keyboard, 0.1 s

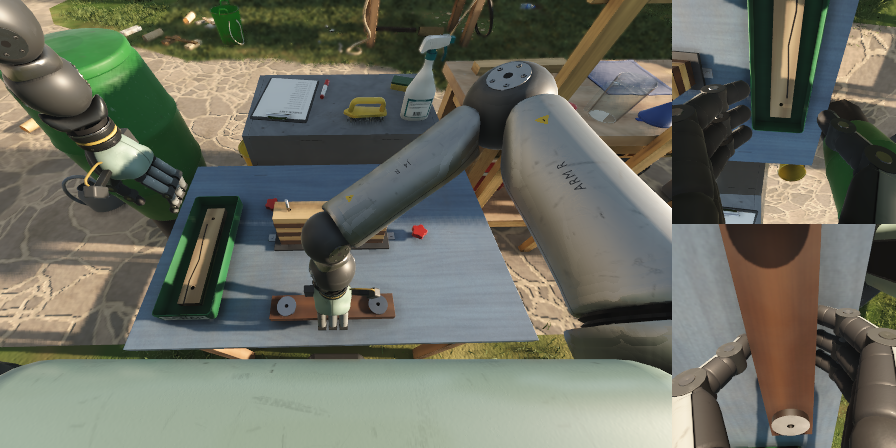R -7 615 170, -1 100 0, 2 0 -100, 50, tips 0 -35 145, 23 32 147, 0 32 147, -23 32 146. L -374 403 333, 0 100 0, -100 0 -3, 60, tips 0 40 145, 23 -38 147, 0 -38 147, -23 -37 147. Base. Head 0 56. Camera 656, 0 83 56, 100 0 0

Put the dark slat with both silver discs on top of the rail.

R> r25 w1 x15
